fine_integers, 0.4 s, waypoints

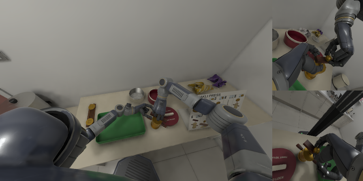R 428 -25 174, -1 0 -100, -100 -7 1, 23, tips 15 28 124, 24 65 125, 6 67 125, -10 41 65, -21 39 59. L 434 26 152, -15 -94 -30, -99 16 0, 39, tips 15 -20 124, 24 -74 125, 6 -74 125, -10 -40 66, -22 -39 60. Base. Head 20 49. Camera 107 28 760, 62 23 -75, 35 -94 0
42819,-2502,17382,22906,-21390,-16,2290,1502,2806,12352,2380,6542,12487,614,6651,12504,-1014,4061,6534,-2121,3914,5860,43426,2618,15186,12883,-15150,9523,3939,1491,-1982,12390,2378,-7435,12520,643,-7407,12517,-970,-4021,6580,-2162,-3881,6010,0,0,0,3544,8501

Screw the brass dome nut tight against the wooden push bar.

42861,-2551,17359,22713,-21594,-5,327,1936,6350,10786,2117,4953,11886,515,4989,11705,-1013,4050,6277,-2102,3912,5691,43413,2604,15191,12889,-15156,9518,4007,1504,-1974,12392,2377,-7505,12497,620,-7464,12493,-973,-4022,6581,-2144,-3883,6023,1,-6,2,3538,8500
